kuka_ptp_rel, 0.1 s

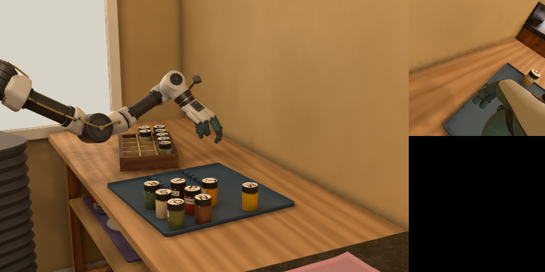R joints 56 21 62 -20 -91 80, 619 -519 119, 26 -1 -97, -5 -100 0, 58, tips 15 10 124, 24 83 125, 6 83 125, -10 40 66, -22 39 59. Torso joints 252. Base. Camera -884 -1664 637, 76 59 -26, 61 -79 -1

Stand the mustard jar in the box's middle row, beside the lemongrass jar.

PTP_REL {A1 -0.87, A2 3.16, A3 -0.21, A4 2.96, A5 1.26, A6 -0.92}
GRIP(58.4)
